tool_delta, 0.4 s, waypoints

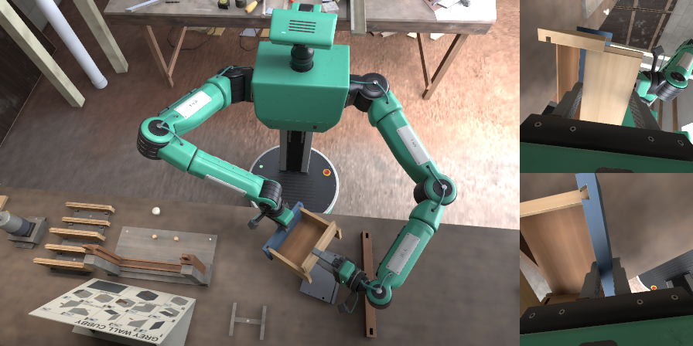R 23 1095 365, 22 96 -17, -76 28 59, 18. L 129 1045 246, -77 25 59, -20 -97 15, 69. Base. Camera 1269, -5 88 47, 100 5 0

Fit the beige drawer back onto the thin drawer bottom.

R500500499501500500482 L500492500500500500490 B500500500
